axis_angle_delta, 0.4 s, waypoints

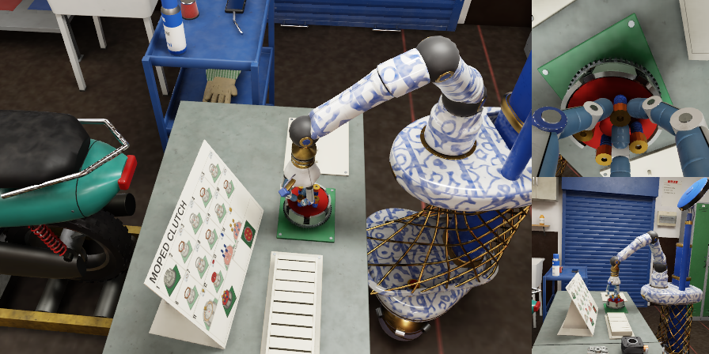R 522 124 101, 0 -1 -100, 31 -95 1, 16, tips 0 -17 146, 14 8 146, -14 8 147. Base. Camera 735 972 1212, -9 -64 -76, -99 15 -1

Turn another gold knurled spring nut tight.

position: 0.0 0.0 0.0; rotation: 0.00 0.01 -1.00 13.7; gripper: 0.0; thumb: 0.0 1.4 -0.7; index: -1.7 -0.9 -1.0; middle: 1.8 -1.1 -1.1
base: 0.0 0.0 0.0
